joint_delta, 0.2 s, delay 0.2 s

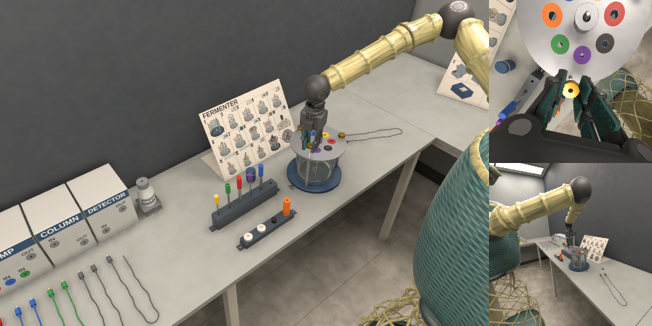R joints 111 28 65 110 -77 -71 -37, 670 -12 241, 0 -1 -100, -93 -37 0, 22. Torso joints 724. Base. Camera -34 775 1112, 60 -42 -68, -59 -80 -3

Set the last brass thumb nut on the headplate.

R498500497500497504501478 B500500500
